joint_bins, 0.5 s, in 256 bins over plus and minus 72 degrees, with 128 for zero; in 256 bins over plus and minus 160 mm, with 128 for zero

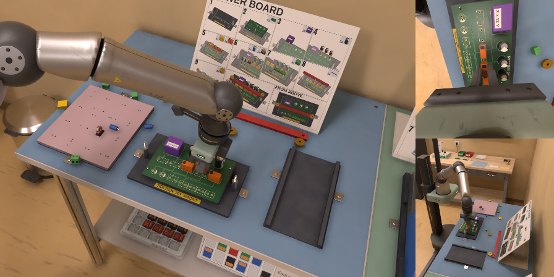R joints 28 53 -33 70 32 72 26, 489 -431 48, -1 14 -99, 100 2 -1, 12. Torso joints 504. Base. Camera -4 -616 760, 61 22 -76, 40 -91 6

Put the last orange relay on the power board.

128 129 129 128 129 126 128 0 128 128 128 128
